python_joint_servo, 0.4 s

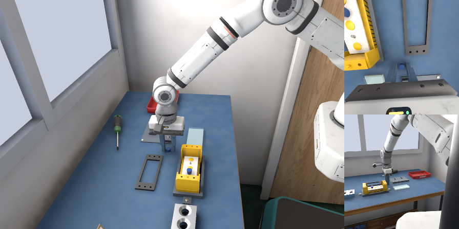R joints -26 53 83 0 45 -81, 625 272 816, -1 -1 -100, 96 29 -1, 24. Torso joints 493. Camera 318 852 1371, 38 -76 -54, -90 -43 -3
arm.servo_j([-0.450, 0.920, 1.441, -0.006, 0.789, -1.406])
arm.gripper.move(0.024)
torso.move(0.493)

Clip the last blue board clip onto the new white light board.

arm.servo_j([-0.450, 0.922, 1.439, -0.006, 0.788, -1.406])
arm.gripper.move(0.000)
